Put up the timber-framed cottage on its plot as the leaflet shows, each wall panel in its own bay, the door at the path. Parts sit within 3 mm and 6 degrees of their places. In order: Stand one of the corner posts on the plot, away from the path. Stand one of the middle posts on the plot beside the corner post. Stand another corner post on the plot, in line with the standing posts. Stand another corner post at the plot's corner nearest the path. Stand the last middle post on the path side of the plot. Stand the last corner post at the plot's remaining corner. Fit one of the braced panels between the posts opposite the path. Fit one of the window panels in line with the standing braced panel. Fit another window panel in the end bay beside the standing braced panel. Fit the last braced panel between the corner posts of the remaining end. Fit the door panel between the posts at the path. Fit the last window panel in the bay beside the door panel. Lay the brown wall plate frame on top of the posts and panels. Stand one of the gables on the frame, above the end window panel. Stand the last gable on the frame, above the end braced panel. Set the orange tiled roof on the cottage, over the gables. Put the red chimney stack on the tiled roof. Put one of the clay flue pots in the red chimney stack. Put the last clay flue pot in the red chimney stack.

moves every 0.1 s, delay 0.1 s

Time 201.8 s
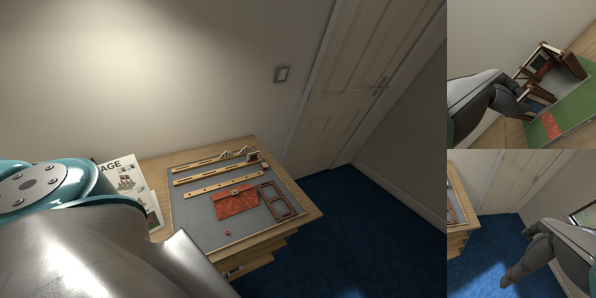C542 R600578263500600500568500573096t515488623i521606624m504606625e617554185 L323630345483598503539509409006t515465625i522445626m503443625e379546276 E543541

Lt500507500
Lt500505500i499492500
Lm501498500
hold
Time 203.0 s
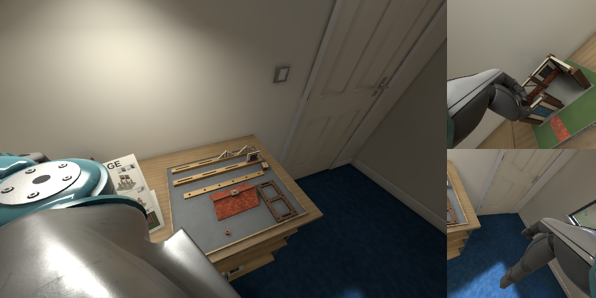C542 R600578263500600500568500573096t515488623i521606624m504606625e617554185 L325618346484599503536509407023t515472625i521435626m504435625e379537274 E543541

L534491522499518498500
L538493524500519498500
L541494525500519498500e500502504
L544495527499519498500e501501509
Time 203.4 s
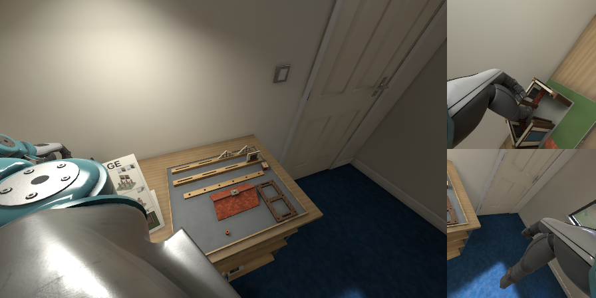C542 R600578263500600500568500573096t515488623i521606624m504606625e617554185 L340614356487599506510508401023t515472625i521435626m504435625e379537273 E543541

L546496528499518497500e501502513
L547496528499517497500e502500515
L547496528499516498500e503498518
L547497527499515498500
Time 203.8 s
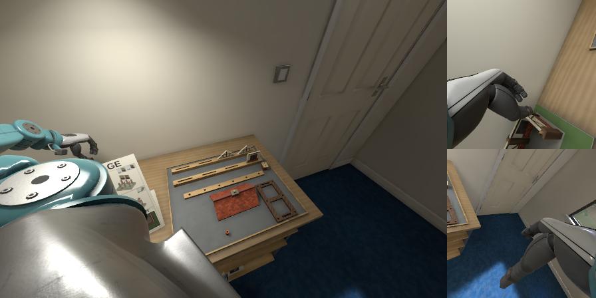C542 R600578263500600500568500573096t515488623i521606624m504606625e617554185 L360612367492599507484506401023t515472625i521435626m504435625e380537278 E543541

L548497527499513498500
L548497527499511498500
L549498525499510499500
L550498524499509499500
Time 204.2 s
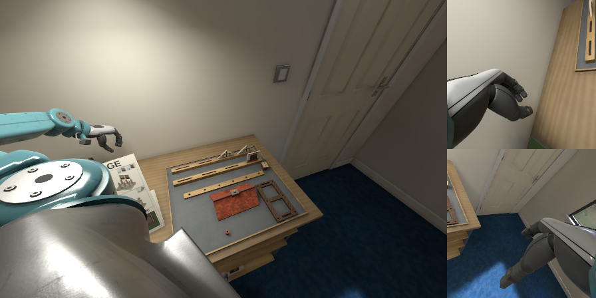C542 R600578263500600500568500573096t515488623i521606624m504606625e617554185 L380611379495600507466505406023t515472625i521435626m504435625e381536288 E543541

L550498524499507499500
L550498523499505498500
L551498522500504498500
L551498521500503499500
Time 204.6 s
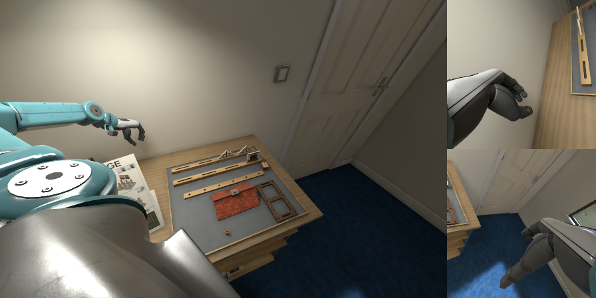C542 R600578263500600500568500573096t515488623i521606624m504606625e617554185 L402610389498600506458504410023t515472625i521435626m504435625e385534299 E543541

L552499519499502499500
L553499518
L553499517500499499500
L553500515500497499500
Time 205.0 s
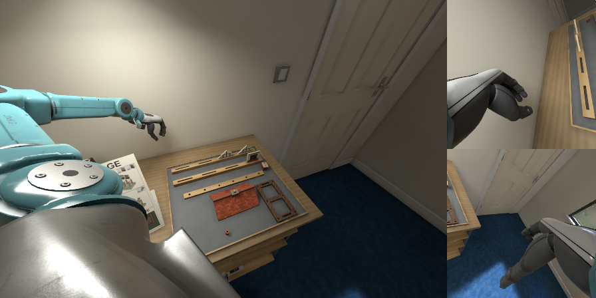C542 R600578263500600500568500573096t515488623i521606624m504606625e617554185 L424609397499600504455504411023t515472625i521435626m504435625e392533310 E543541

L554500513499496499500
L554499511500495499500
L554500510500493499500
L554500508500492499500
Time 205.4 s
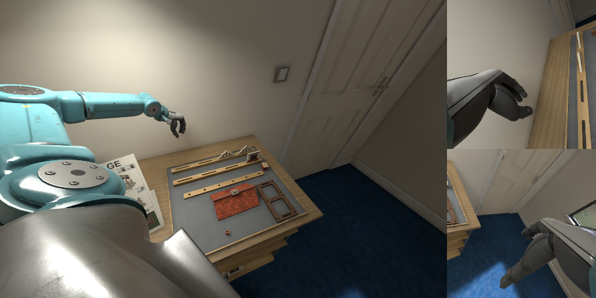C542 R600578263500600500568500573096t515488623i521606624m504606625e617554185 L448609402500600503461503408023t515472625i521435626m504435625e399538320 E543541

L555500506500491500500
L555501504500491500500
L556501502500490499500
L556502500500488499500
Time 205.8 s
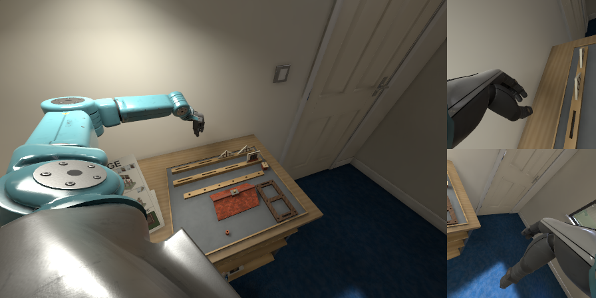C542 R600578263500600500568500573096t515488623i521606624m504606625e617554185 L471610404500600503474503404023t515472625i521435626m504435625e410548330 E543541

L555502497501488500500
L555502495501487500500
L555503493500486500500e550515515
L555504491500486500500
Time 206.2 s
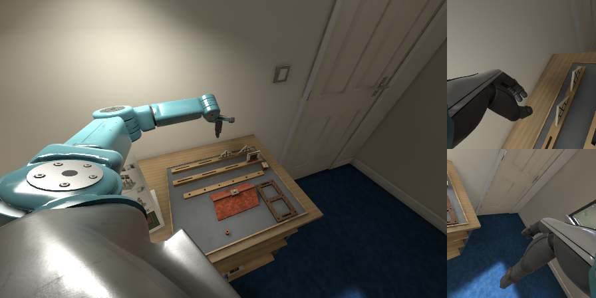C542 R600578263500600500568500573096t515488623i521606624m504606625e617554185 L495611403501600503492503400023t515472625i521435626m504435625e427557338 E543541

L555504489501486500500
L554506487501485500500
L553507485501484500500
L551509484500485500500
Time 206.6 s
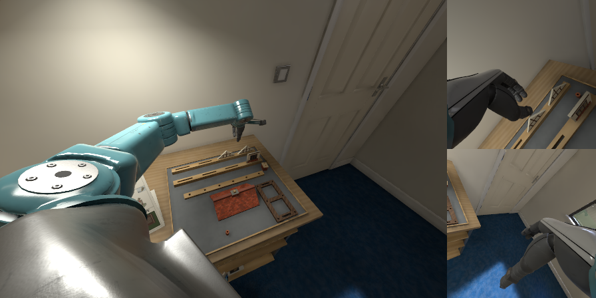C542 R600578263500600500568500573096t515488623i521606624m504606625e617554185 L518613398500600503515503401023t515472625i521435626m504435625e451563341 E543541

L549512483500485500500
L538515486501488500500e550503488
L521518491501494501500
L507515497500498500500
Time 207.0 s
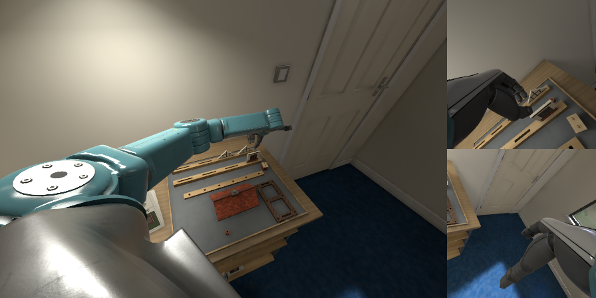C542 R600578263500600500568500573096t515488623i521606624m504606625e617554185 L536619392499600504533504406023t515472625i521435626m504435625e476566337 E543541

L501508499
hold
hold
hold
hold
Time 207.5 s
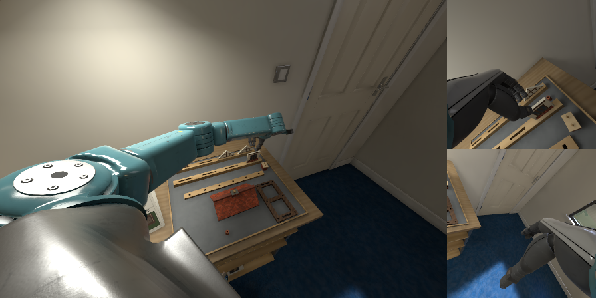C542 R600578263500600500568500573096t515488623i521606624m504606625e617554185 L537621391499600503534503406023t515472625i521435626m504435625e479567336 E543541

L500506501
L501512501
L501517501
L501519501
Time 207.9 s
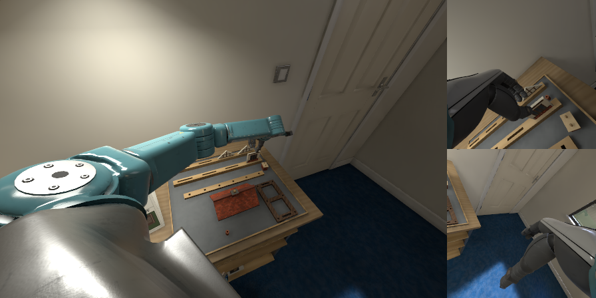C542 R600578263500600500568500573096t515488623i521606624m504606625e617554185 L537625392499600503534503406023t515472625i521435626m504435625e480568335 E543541

L501520501
L500519500501500500500
L500516500
L500513500
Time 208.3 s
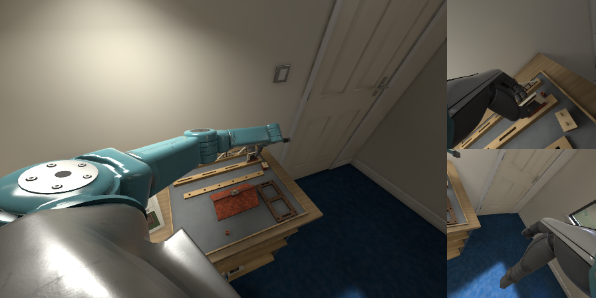C542 R600578263500600500568500573096t515488623i521606624m504606625e617554185 L538633392499600504534504406023t515472625i521435626m504435625e482571333 E543541

L500507500
hold
L500500500
hold
Lt500496500i500504500m500503500
Lt500494500i500506500m500505500
